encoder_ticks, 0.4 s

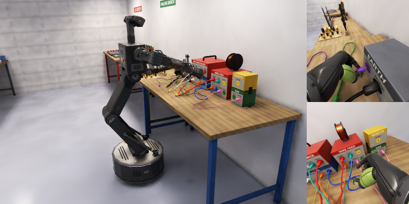R joints 46 97 -66 121 42 -14 112, 465 -351 1021, 41 67 -61, 85 -53 0, 19, tips 15 23 124, 15 71 125, 6 43 74, -10 40 66, -21 39 60. L joints 39 12 -25 68 -20 -83 115, 653 301 859, 54 0 -84, -3 -100 -2, 4, tips 17 -34 124, 16 -60 125, 7 -46 63, -10 -43 56, -22 -42 50. Torso joints 450. Base. Camera -468 -1889 1457, 31 89 -34, 94 -35 -5
2576,3149,1298,3420,2522,1884,3325,19,15,23,124,15,71,125,6,43,74,-10,40,66,-21,39,60,2494,2190,1767,2822,1817,1104,3356,4,17,-34,124,16,-60,125,7,-46,63,-10,-43,56,-22,-42,50,450,0,0,2048

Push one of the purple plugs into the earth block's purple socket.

2576,3150,1298,3421,2521,1884,3326,19,15,23,124,15,70,125,6,44,74,-10,40,65,-21,39,60,2484,2193,1769,2839,1816,1098,3355,0,19,-58,114,21,-35,114,7,-46,63,-10,-43,56,-22,-42,50,450,0,0,2048
